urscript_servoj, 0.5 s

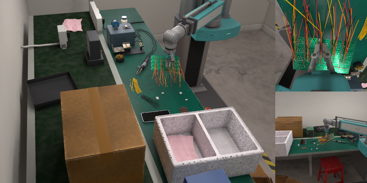R joints 53 28 31 0 -91 133, 369 -431 885, -1 1 -100, -12 -99 0, 2. Torso joints 581. Camera 1736 -1051 1861, -74 24 -62, 28 96 3
servoj([0.9331, 0.028, 0.031, -0.0033, -1.5808, 2.3249])
rq_move(246)
set_torso([0.581])

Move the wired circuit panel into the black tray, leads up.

servoj([1.0547, 0.050, 0.053, -0.0136, -1.5745, 2.1773])
rq_move(255)
